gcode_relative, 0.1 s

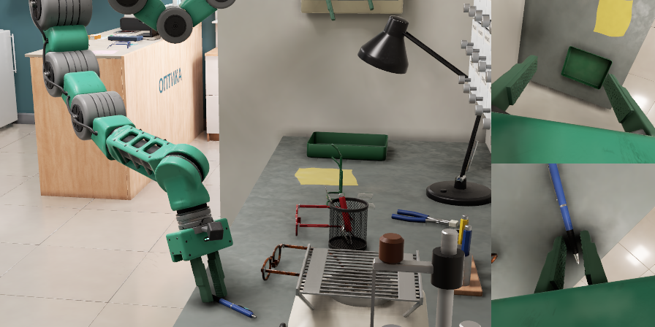R 458 -694 2, 28 -21 -94, -60 -80 0, 23. L 639 376 442, 27 -27 -92, -96 -4 -27, 104. Camera 742 -1937 608, -17 95 -27, 98 18 -1

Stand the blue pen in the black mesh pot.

T1 G91 G1 X0.0 Y0.0 Z0.0 A0.0 B0.0 C0.0 S13.6
